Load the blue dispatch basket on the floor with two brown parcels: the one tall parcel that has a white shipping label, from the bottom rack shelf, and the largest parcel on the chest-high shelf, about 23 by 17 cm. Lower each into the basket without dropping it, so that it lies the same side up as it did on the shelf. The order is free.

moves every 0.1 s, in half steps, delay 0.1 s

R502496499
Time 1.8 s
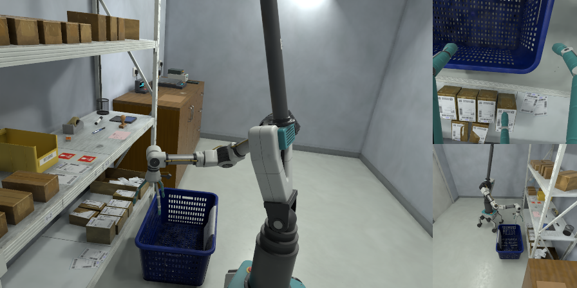C521 R435724592500600500455500411175t500404700i583548700m417548700e527644590

R502494499
R500486500e496488493
R499474498501500502500e497478488
R497460499e496462482
R499448498e496446478
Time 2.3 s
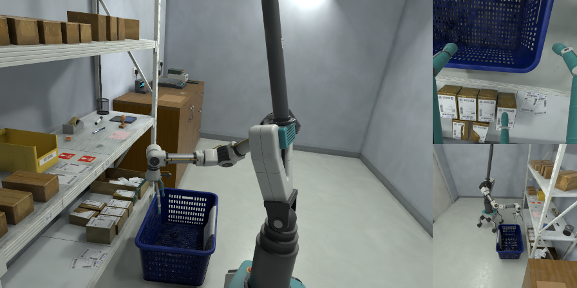C521 R435722592500600500455500411175t500404700i583548700m417548700e527643590

R500440500e494434474
R499430498e493426472
R499422498e494422474
R501428497e494424474
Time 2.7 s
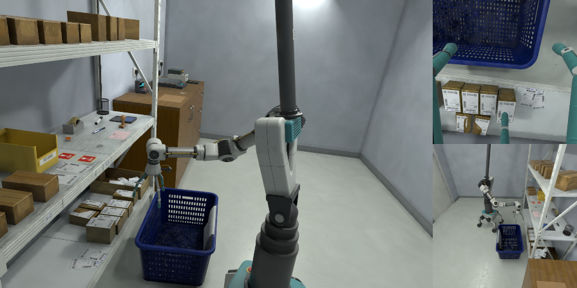C521 R434713592499600500455500411175t500404700i583548700m417548700e527634587

R501434497e494424474
R501440497e493426472
R502442499e493426472
R502440499e493426472
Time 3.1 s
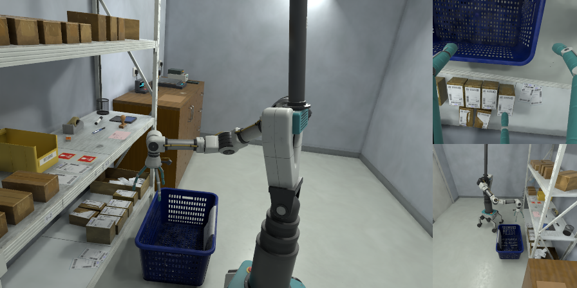C521 R434703592499600500455500411175t500404700i583548700m417548700e526623583

R501442497e491426473
R501442497e491428473
R501446497e492428475
R503446496e492430475
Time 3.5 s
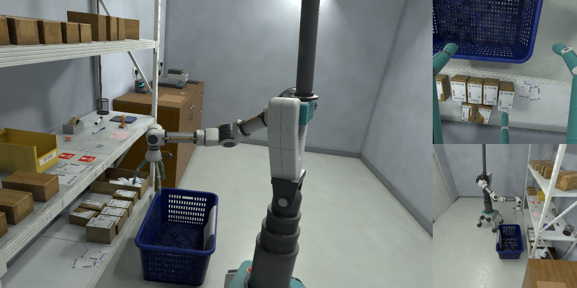C521 R434694592499600500455500411175t500404700i583548700m417548700e526612580

R503446496e492428475
R504442498e492428475
R504442498e489426474
R501442497e489424472
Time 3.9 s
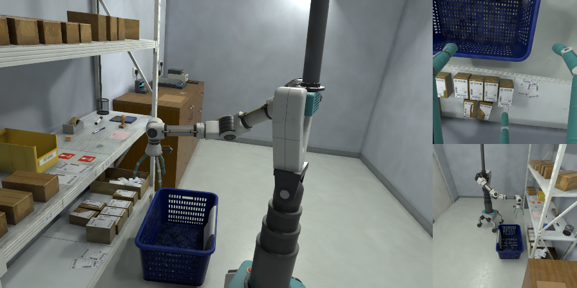C521 R434686592499600500455500411175t500404700i583548700m417548700e525602576

R501440497e487424473
R502442499e488426475
R504444498e488428475
R503444496e488426475
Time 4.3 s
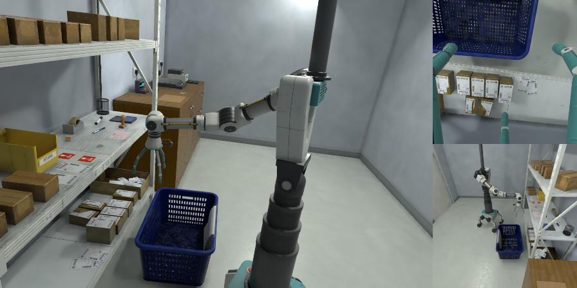C521 R434678592499600500455500411175t500404700i583548700m417548700e524591573

R503442496e488424475
R503436496e486422476
R503436496e485420474
R505436497e485420474
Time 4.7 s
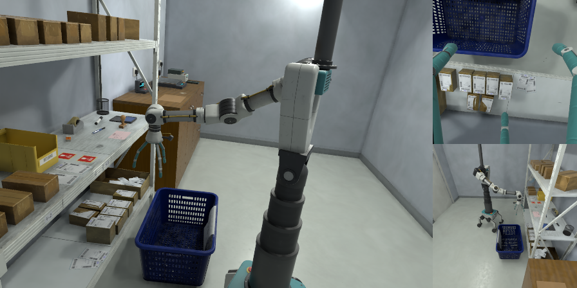C521 R434669592499600500455500411175t500404700i583548700m417548700e523580570

R504438498e483418475
R505436496e484420477
R503436496e483418475
R503438496e481416474
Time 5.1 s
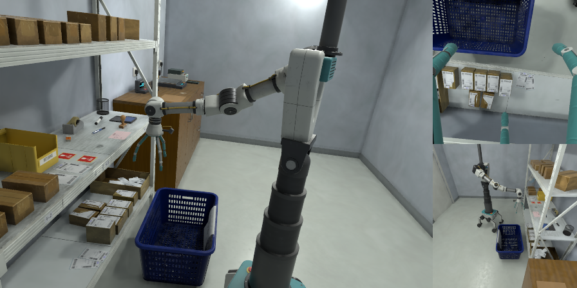C521 R434660592499600500455500411175t500404700i583548700m417548700e522569566

R505448497e475412468
R505456496e475428472
R505468496
hold
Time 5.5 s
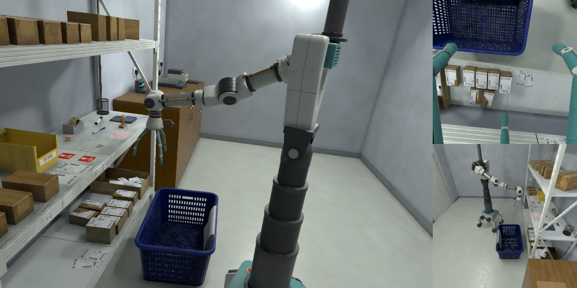C521 R434652592499600500455500411175t500404700i583548700m417548700e519557563

R505490497499500498500
hold
hold
hold
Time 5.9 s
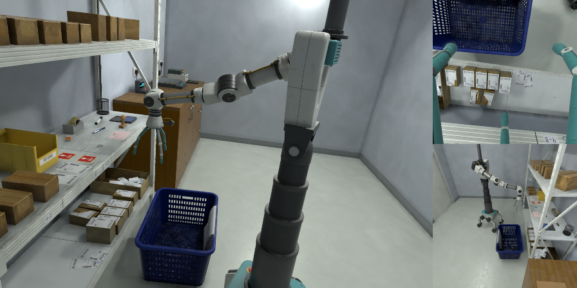C521 R434651592500600499455500411175t500404700i583548700m417548700e518554561

hold
hold
E499500
E487500
E463499
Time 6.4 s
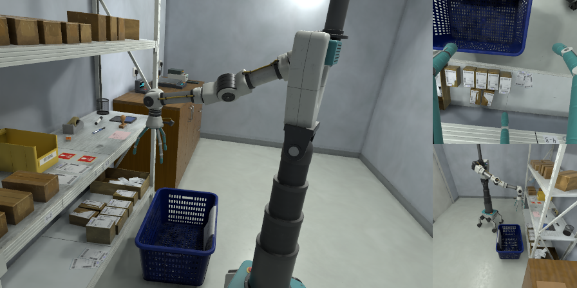C521 R434651592500600499455500411175t500404700i583548700m417548700e518553561

E430497
E396496
E369495
E351494
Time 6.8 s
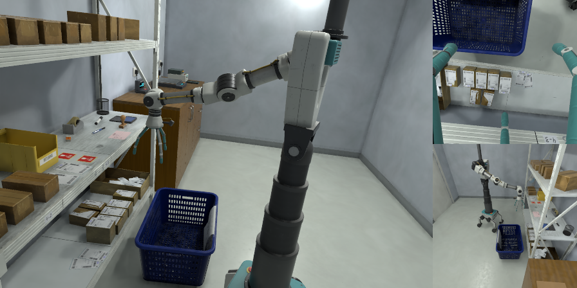C521 R434651592500600499455500411175t500404700i583548700m417548700e518553561

E343494
R505496496502500501500 E347494
E363495
E389496
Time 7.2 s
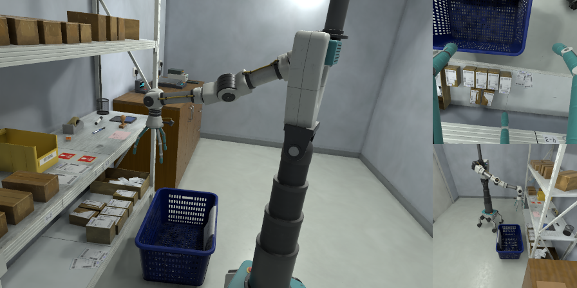C521 R434651592500600500455500411175t500404700i583548700m417548700e518553561

E423497
hold
hold
hold
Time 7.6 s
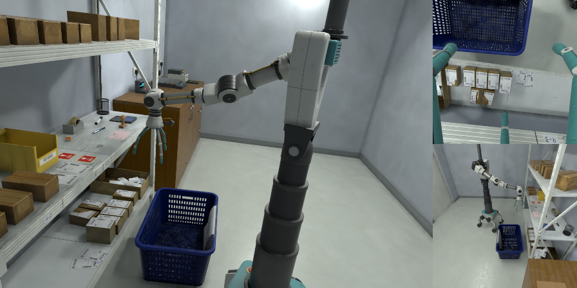C521 R434651592500600500455500411175t500404700i583548700m417548700e519555562

hold
hold
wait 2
B500499501
B498496504
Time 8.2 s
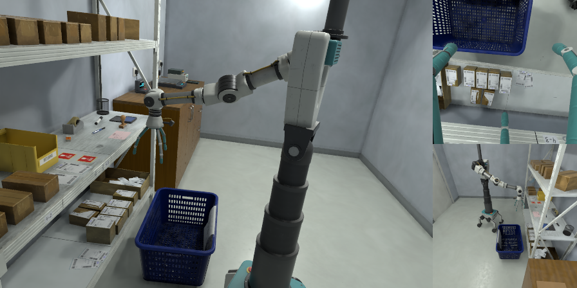C521 R435651592500600500455500411175t500404700i583548700m417548700e519555562

B495492508
B492487513
R506494499 B489482518
B487477523
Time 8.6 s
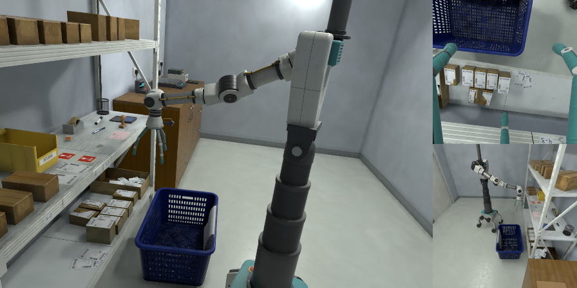C521 R435651590500600500457500410175t500404700i583548700m417548700e520555562

B484473528
B482469532
B480464536
B478460540
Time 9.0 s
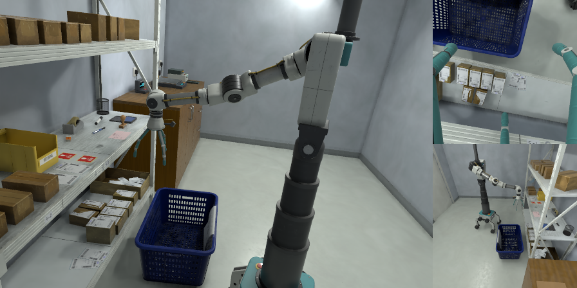C521 R437651586500600500465500406175t500404700i583548700m417548700e524554564

B476456545
B474453548
B472449552
B470446555
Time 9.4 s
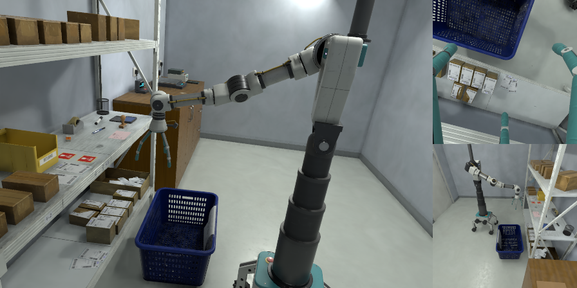C521 R442651579500600500477500403175t500404700i583548700m417548700e530554569

B469442558
B468440560
B467437563
B466435565
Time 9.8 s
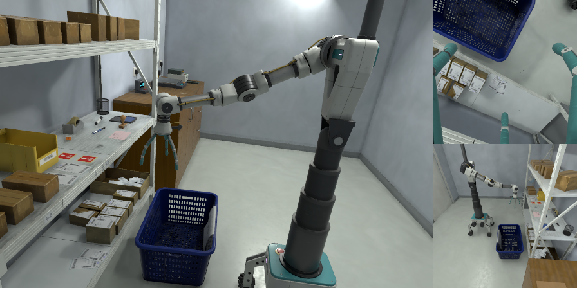C521 R449651571500600500494500400175t500404700i583548700m417548700e538554576

B465433567
B464433568
B463432569
B463430570
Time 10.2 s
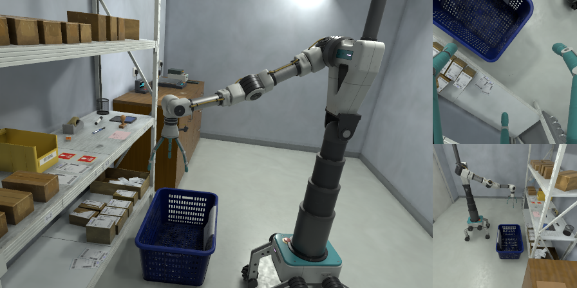C521 R459651564500600500513500401175t500404700i583548700m417548700e545554585

B463429570
B464429570
B464430570
B464431569
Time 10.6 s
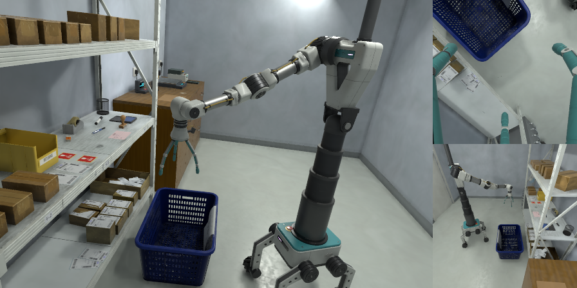C521 R470651558500600500533500406175t500404700i583548700m417548700e550554596

B464432568
B465434567
B466435566
B466437563
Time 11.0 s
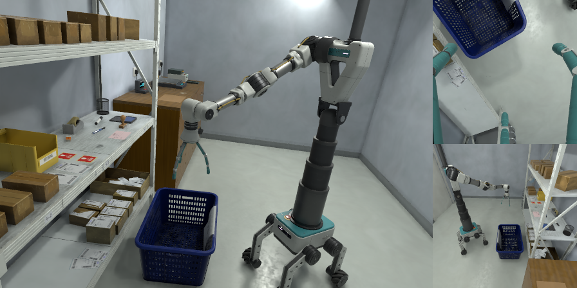C521 R482651555500600500551500414175t500404700i583548700m417548700e553554608

B467439561
B469442559
B471445556
B472448552
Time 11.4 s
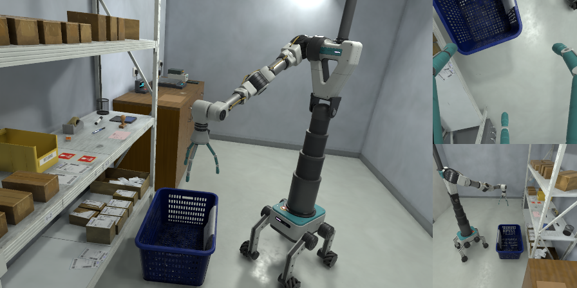C521 R493651554500600500565500424175t500404700i583548700m417548700e554554618

B473452549
B475455545
R505496502 B477459541
B480463537
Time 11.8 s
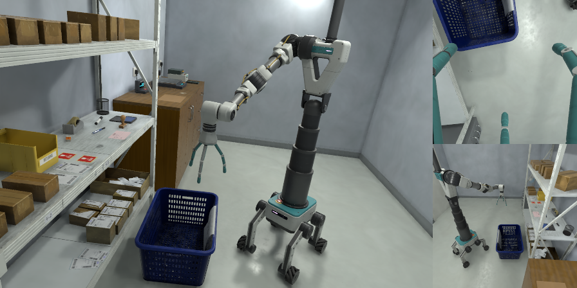C521 R502651555500600500574500433175t500404700i583548700m417548700e554554627

B482468534
B484472529
B486477524
B489481519
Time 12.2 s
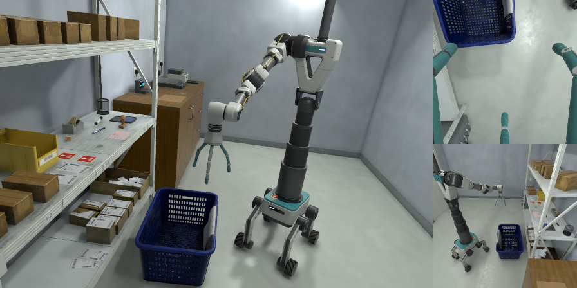C521 R508651556500600500580500440175t500404700i583548700m417548700e553554633

B492486515
B495490510
B497495505
B497498503
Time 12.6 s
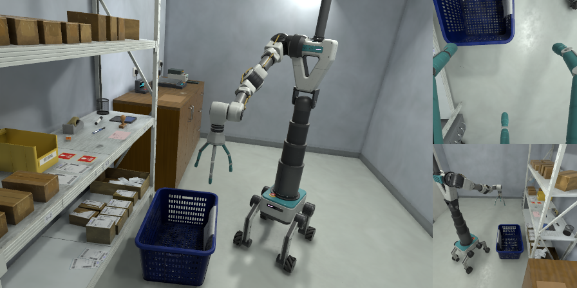C521 R510651557500600500583500444175t500404700i583548700m417548700e552554636

B494497507
B488493514
B481487521
B475483528
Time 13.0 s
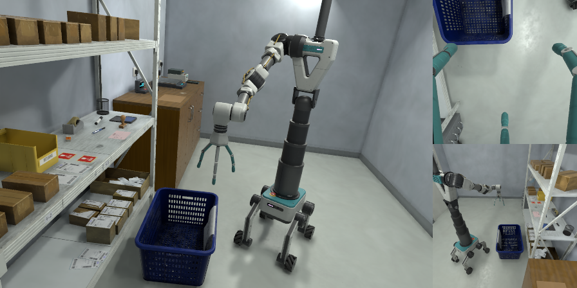C521 R514651556500600500584500446175t500404700i583548700m417548700e553554637

B470479535
B465476541
B460473546
B455470552
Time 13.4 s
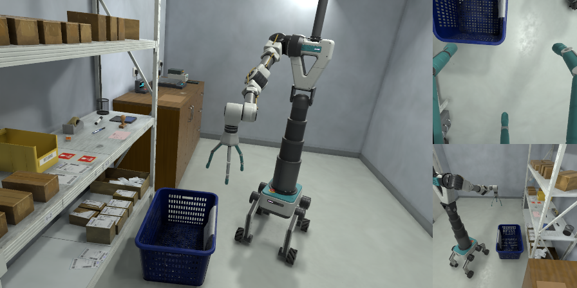C521 R527651560500600500589500455175t500404700i583548700m417548700e557554643

B451466557
B448463561
B445461565
B442459568
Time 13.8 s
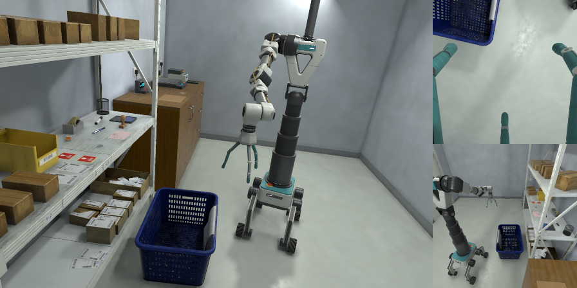C521 R549651568500600500595500470175t500404700i583548700m417548700e564554655

B440457571
B439456573
B438455574
B438455574
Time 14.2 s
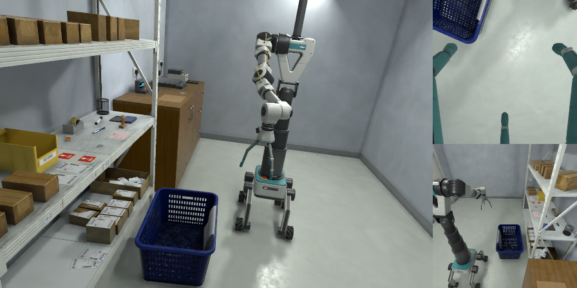C521 R572651582500600500600500490175t500404700i583548700m417548700e570554670

B438455574
B438456573
B439457571
B441458569
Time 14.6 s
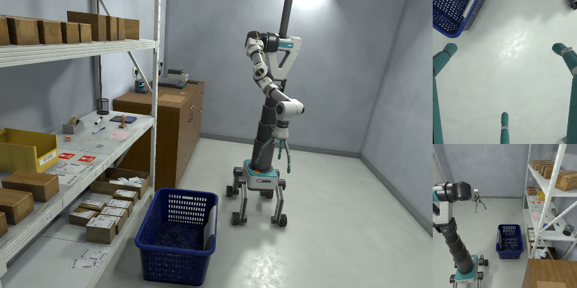C521 R593651602500600500599500511175t500404700i583548700m417548700e572554687

B444460567
B447462563
B450465559
B454468554
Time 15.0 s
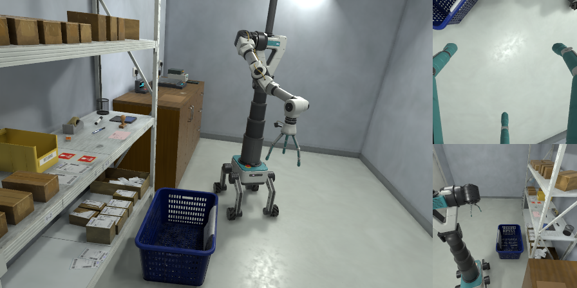C521 R607651622500600500596500530175t500404700i583548700m417548700e571554702

B458471549
B463475543
B468478537
B473482531
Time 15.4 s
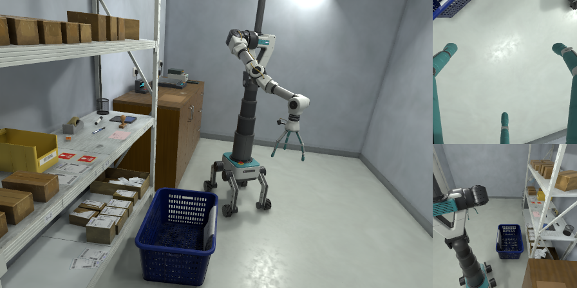C521 R615651639500600500591500542175t500404700i583548700m417548700e569554714

B479486525
B485490518
B491494510
hold
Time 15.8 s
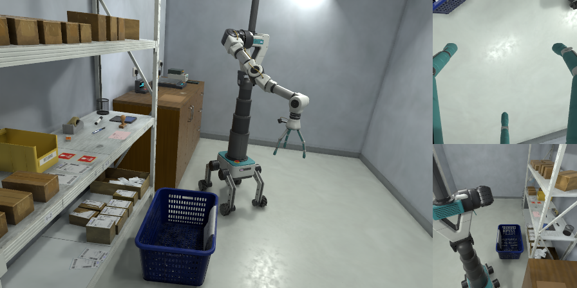C521 R619651647500600500588500548175t500404700i583548700m417548700e567554720

hold
hold
hold
hold
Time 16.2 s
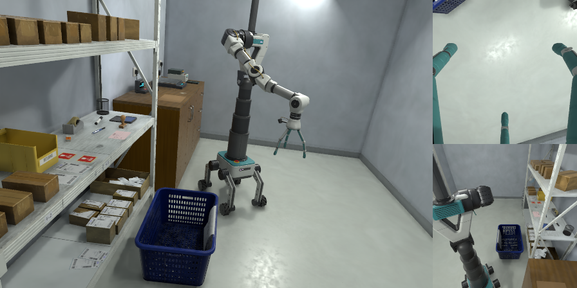C521 R619651647500600500588500548175t500404700i583548700m417548700e567554720

hold
Rt500497499i503502499m497502499
Rt500489494i510506494m490506494
Rt500480489i517510488m483510488
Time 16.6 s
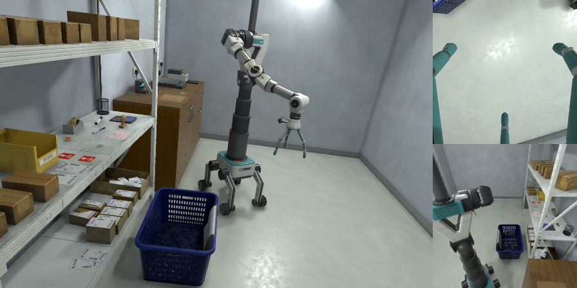C521 R619651647500600500588500548175t500402699i585549699m415549699e567554720

Rt500477486i520511485m480511485
Rt500483489i515509488m485509488
hold
hold
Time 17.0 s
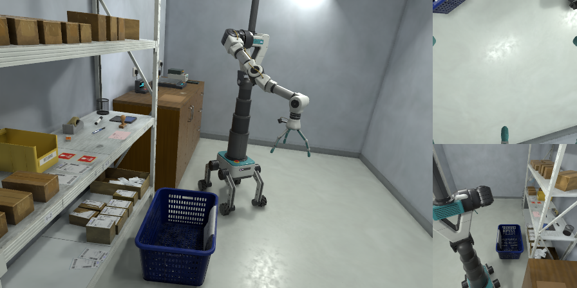C521 R619651647500600500588500548175t500376684i606561683m394561683e566554720

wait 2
R500494503
R500486497497502500500
R503472486496504498500
R505454473492508497500e507484493
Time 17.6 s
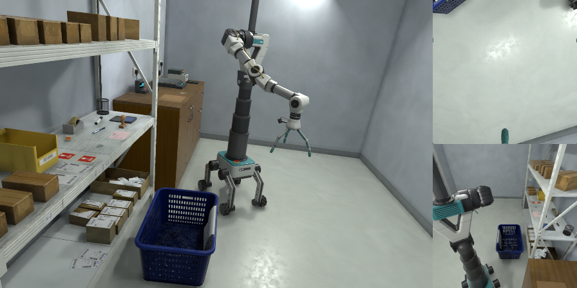C521 R619651647500600500588500548175t500376683i607562682m393562682e567554720

R504434458489512497500e510474490
R505416444486516497500e512468489
R502396429482520495500e513462485
R497378418480524494500e515454484
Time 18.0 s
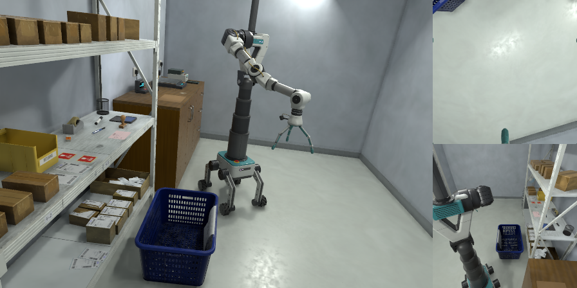C521 R620643641502600495590501544175t500376683i607562682m393562682e567552719

R492362409478530494500e515448481
R483344403476534492500e515442478
R472334400473540492500e515440478
R458322400475544491500e512432478
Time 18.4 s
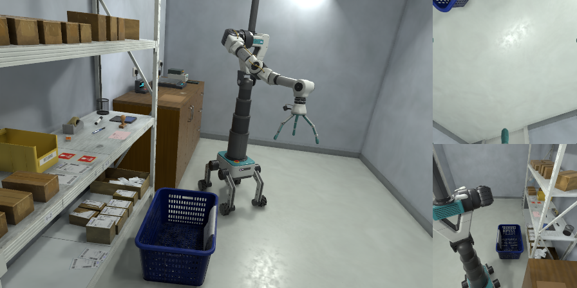C521 R619624626503599484595501530175t500376683i607562682m393562682e569545716

R442316403475548491500e511428479
R427314407476552489500e509422478
R412316415476556489500e506424478
R399322427479560489500e506422480
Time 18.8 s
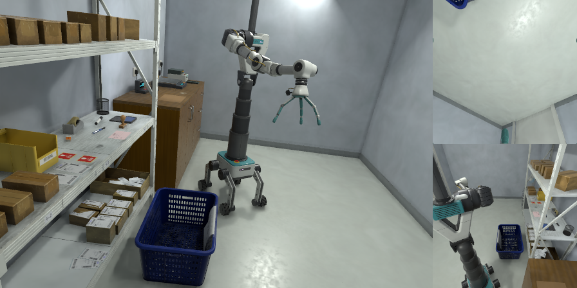C521 R612597609504596471600498506175t500376683i607562682m393562682e570536713

R389332442482562489500e503426480
R380344456488564490500e499422484
R375360472490564490500e498424483
R370374484493564490500e496426484
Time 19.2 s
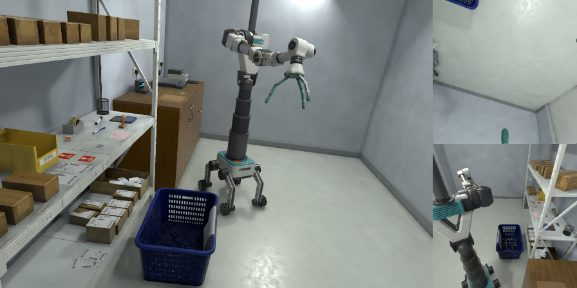C521 R596571597499592461596491475175t500376683i607562682m393562682e571526710

R374392497496562490500e496430487
R378410510500560492500e493432487
R388428520504558493500e493434493
R396442529507554493500e493436493
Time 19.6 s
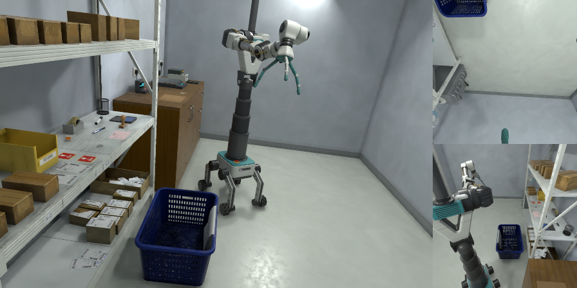C521 R576553595492592461583484446175t500376683i607562682m393562682e571516709

R407454535509550495500e492446494
R418464538510544496500e493448496
R431472540510540496500e493456496
R443480539511534498500e490458493
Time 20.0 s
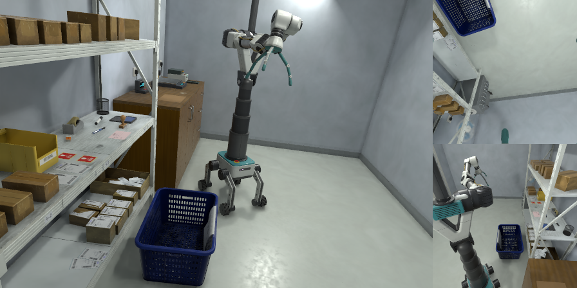C521 R560546599486593467564483425175t500376683i607562682m393562682e571508708

R455484537510530499500e489466494
R463488534510524499500e486470494
R471492530507520499500
R479494525507514499500
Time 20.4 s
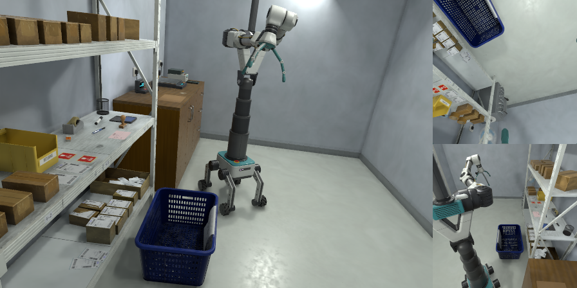C521 R552543605483595475550487415175t500376683i607562682m393562682e571502709

R487496518
R494496511503506500500
hold
R500496506
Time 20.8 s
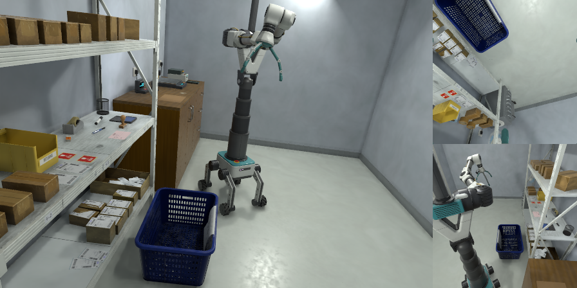C521 R549543607482596479545489411175t500376683i607562682m393562682e571501708

hold
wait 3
R501496507
R503494509
hold
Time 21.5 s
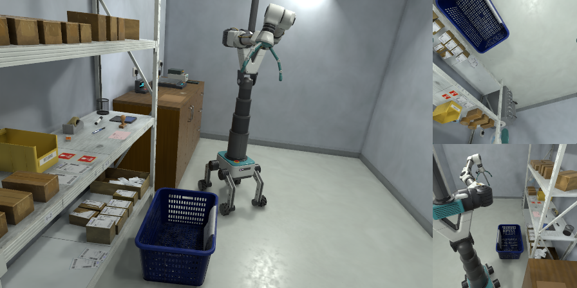C521 R549543608482596479544489411175t500376683i607562682m393562682e571501708

hold
R500496506
hold
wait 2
R478488509499508501500e490490495
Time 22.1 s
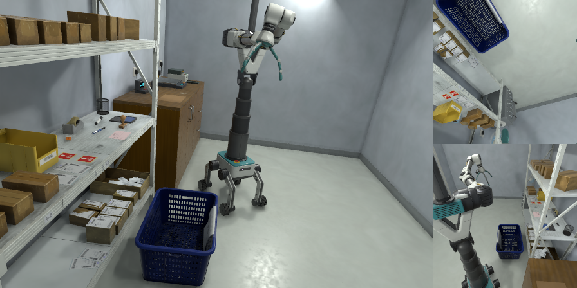C521 R549542608482596479544489411175t500376683i607562682m393562682e571501709

R451476515497518500500
R417460523496530498500
R391448530494540497500
R374442538493546498500
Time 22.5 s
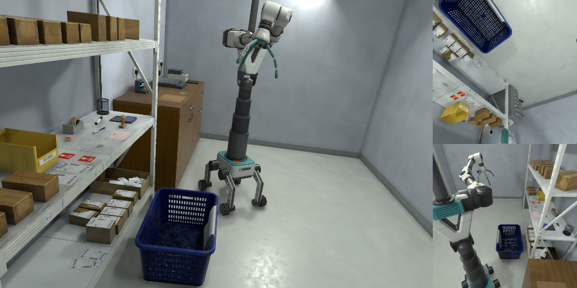C521 R541539610480596480535488407175t500376683i607562682m393562682e571500709

R368440544493548498500
R365440549493550498500
R367440553492550497500
R369440559490552498500
